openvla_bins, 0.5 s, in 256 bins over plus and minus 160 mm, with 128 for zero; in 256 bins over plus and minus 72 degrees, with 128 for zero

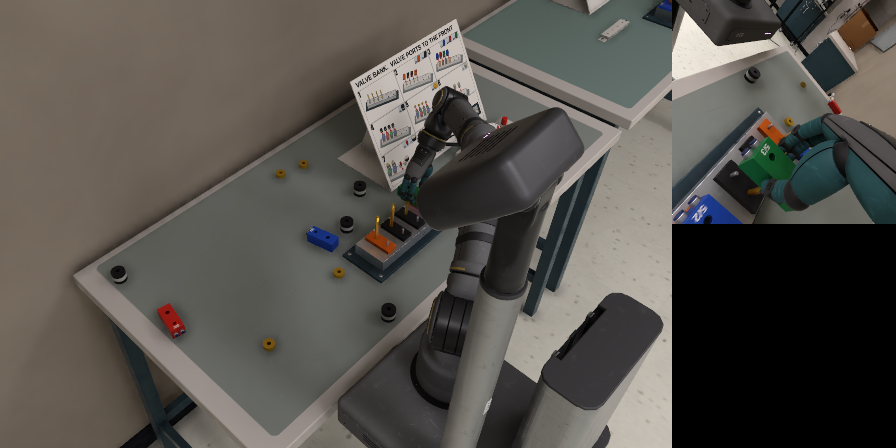R 181 -70 1536, -1 68 73, -70 52 -50, 24, tips 13 22 104, 20 58 105, 6 58 105. Base. Camera 1173, 0 -70 -71

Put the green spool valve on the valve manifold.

128 152 153 128 128 128 29 128 128 128 128 128 128 128 128 128 128 128 128
